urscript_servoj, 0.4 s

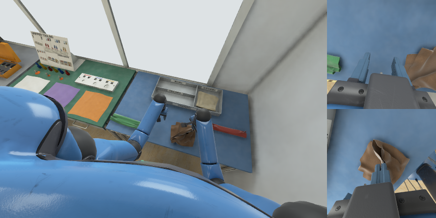R joints -21 3 106 -2 -101 69, 453 -82 134, 14 1 -99, -75 -66 -11, 2. L joints -7 9 88 0 -97 8, 489 161 79, 0 -1 -100, 1 -100 1, 51. Torso joints 808. Base. Camera 95 20 898, 49 15 -86, 29 -96 0
servoj([-0.3677, 0.0467, 1.8430, -0.0425, -1.7584, 1.2129]) # right
rq_move(251) # right
servoj([-0.1304, 0.1542, 1.5420, 0.0058, -1.6930, 0.1368]) # left
rq_move(116) # left
set_torso([0.808])
set_base([0.000, 0.000, 0.0000])

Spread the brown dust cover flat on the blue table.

servoj([-0.3651, 0.0439, 1.8473, -0.0450, -1.7591, 1.2243]) # right
rq_move(248) # right
set_base([0.000, 0.000, 0.0002])
